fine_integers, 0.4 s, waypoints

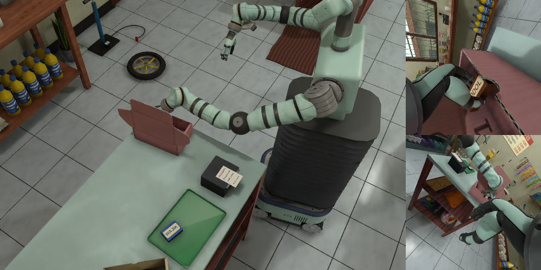R 493 -102 969, 2 10 -100, 26 96 10, 44, tips 13 11 105, 18 67 105, 3 67 106. L 717 314 852, 7 52 -85, -99 14 1, 33, tips 12 -14 104, 17 -60 105, 3 -60 105. Base. Camera 218 1237 2180, 17 -57 -80, -95 -30 2
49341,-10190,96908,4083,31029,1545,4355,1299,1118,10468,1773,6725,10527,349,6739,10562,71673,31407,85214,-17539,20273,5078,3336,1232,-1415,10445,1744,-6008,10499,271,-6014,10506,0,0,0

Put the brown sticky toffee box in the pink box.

49335,-10197,96904,4085,31043,1561,4302,1297,1144,10468,1805,6804,10522,349,6760,10517,71608,31385,81893,-17502,20173,5015,1970,1232,-1514,10445,1743,-6006,10597,271,-5914,10508,5,-3,-3
